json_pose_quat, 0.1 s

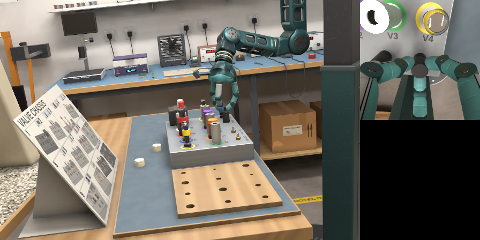R 225 278 98, 5 6 -100, 24 -97 -5, 18, tips 0 -18 153, 14 8 152, -15 9 153. Base. Camera -509 1491 452, 59 -77 -26, -81 -58 -10
{"arm": {"position": [0.225, 0.278, 0.098], "rotation": [0.028, -0.992, -0.121, -0.028], "gripper": 0.018, "thumb": [0.000, -0.018, 0.153], "index": [0.014, 0.008, 0.152], "middle": [-0.015, 0.009, 0.153]}, "base": [0.000, 0.000, 0.000]}

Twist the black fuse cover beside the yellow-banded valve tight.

{"arm": {"position": [0.225, 0.277, 0.099], "rotation": [0.036, -0.995, 0.093, -0.023], "gripper": 0.004, "thumb": [0.000, -0.018, 0.152], "index": [0.014, 0.008, 0.153], "middle": [-0.015, 0.009, 0.154]}}
